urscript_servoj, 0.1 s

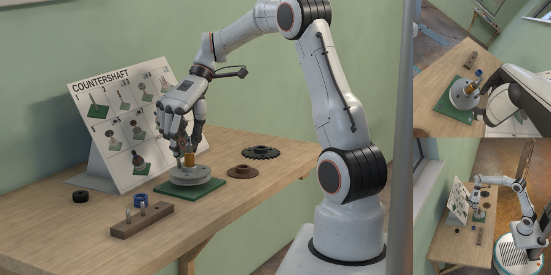R joints 40 23 90 7 102 -153, 529 -219 94, 4 6 -100, 33 94 7, 24, tips 21 34 176, 21 97 178, 9 61 105, -14 57 94, -30 56 84. Torso joints 392. Base. Camera -124 1343 652, 34 -89 -30, -94 -35 -2
servoj([0.7001, 0.4094, 1.5667, 0.1165, 1.7802, -2.6627])
rq_move(210)
set_thumb([0.021, 0.034, 0.176])
set_index([0.021, 0.097, 0.178])
set_middle([0.009, 0.061, 0.105])
set_ring([-0.014, 0.057, 0.094])
set_little([-0.030, 0.056, 0.084])
set_torso([0.392])
set_base([0.000, 0.000, 0.0000])

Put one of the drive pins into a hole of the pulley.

servoj([0.6954, 0.4000, 1.5696, 0.0969, 1.7773, -2.6526])
rq_move(209)
set_index([0.022, 0.098, 0.178])
set_middle([0.009, 0.062, 0.106])
